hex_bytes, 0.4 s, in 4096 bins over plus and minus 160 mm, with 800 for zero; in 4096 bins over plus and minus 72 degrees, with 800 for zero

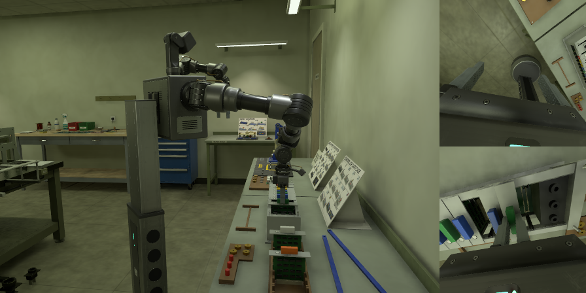R 272 465 1460, 0 100 0, -16 0 -99, 13. L 19 127 2139, 0 100 0, 49 0 -87, 110. Base. Camera 605, 0 15 99, 100 2 0

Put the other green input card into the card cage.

8068028C1800800800FFA800800800800800800000800800800
